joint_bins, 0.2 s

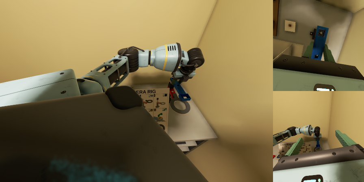R joints 87 33 -22 137 -111 69 22, 379 -63 1371, 52 85 -7, 84 -50 20, 110. L joints 105 41 -86 80 -110 96 101, 596 333 1019, 15 28 -95, 89 -46 0, 33. Torso joints 474. Base. Head 57 43. Camera 112 70 1399, 39 61 -69, 84 -54 0

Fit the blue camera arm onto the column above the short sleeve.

128 128 128 128 128 128 128 255 127 128 128 129 128 128 128 1 128 128 128 128 128 128
